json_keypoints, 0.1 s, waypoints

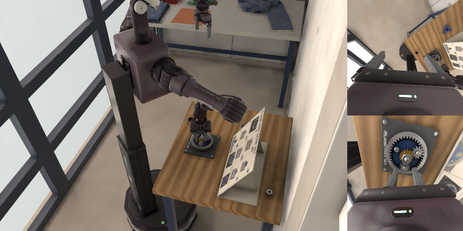R 216 -220 89, 0 0 -100, 84 -54 0, 38. L 485 162 480, 0 0 -100, 0 -100 0, 110. Base. Camera -434 -1274 1428, 31 66 -68, 87 -49 -7
{"right": {"points": [216.4, -220.3, 208.8, 191.6, -204.6, 88.8, 240.7, -236.3, 88.8]}, "left": {"points": [485.6, 161.9, 600.2, 485.3, 97.1, 480.2, 485.3, 227.1, 480.3]}, "base": [0.0, 0.0, 0.000]}

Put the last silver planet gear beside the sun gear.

{"right": {"points": [238.1, -221.8, 244.2, 213.9, -206.2, 124.1, 262.5, -238.6, 124.3]}, "left": {"points": [484.9, 161.6, 600.5, 484.9, 96.7, 480.5, 484.8, 226.7, 480.5]}, "base": [0.3, 0.3, 0.000]}
